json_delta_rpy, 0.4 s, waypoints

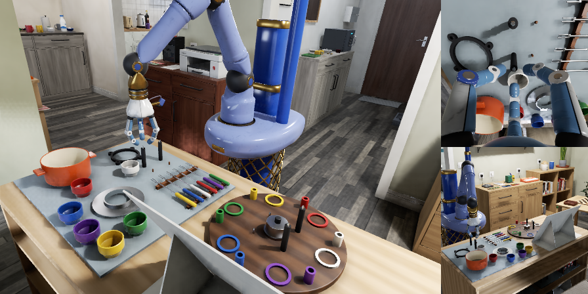R 452 -121 117, -2 1 -100, 54 84 0, 32, tips 0 -24 147, 20 12 147, -21 12 146. Base. Camera 997 620 531, -72 -54 -44, -62 79 6

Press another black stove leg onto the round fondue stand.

{"arm": {"position": {"x": 0.2, "y": -1.1, "z": -3.2}, "rotation": {"roll": -0.3, "pitch": -0.2, "yaw": -0.1}, "thumb": {"thumb_x": 0.0, "thumb_y": -0.1, "thumb_z": 0.0}, "index": {"index_x": 0.0, "index_y": -0.4, "index_z": 0.0}, "middle": {"middle_x": 0.7, "middle_y": -0.3, "middle_z": -0.1}}}
